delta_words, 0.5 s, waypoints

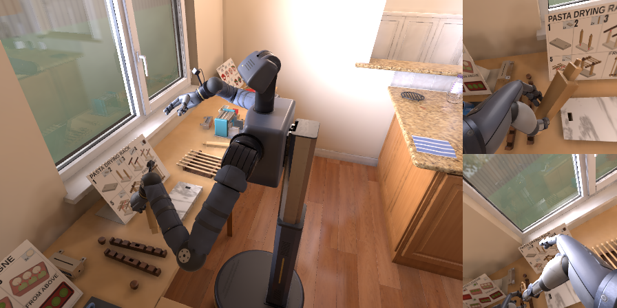R -257 539 1126, -56 46 -68, -66 24 71, 96, tips 15 -12 123, 23 106 124, 6 106 125, -10 40 66, -21 39 60. L -354 850 863, 20 91 36, 97 -23 4, 33, tips 15 -23 124, 23 -72 125, 5 -70 125, -10 -43 56, -22 -42 51. Base. Camera 1059, 0 56 83, 100 0 0

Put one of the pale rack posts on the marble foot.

R right 0 tipaway 0t500500500i499500500m500500500r500500500l501500500 L right 20 down 40 away 129 tipaway 7 cw 10 tipleft 4 close 15t502481495i499512497m500506498r500500500l500500500 B500500500
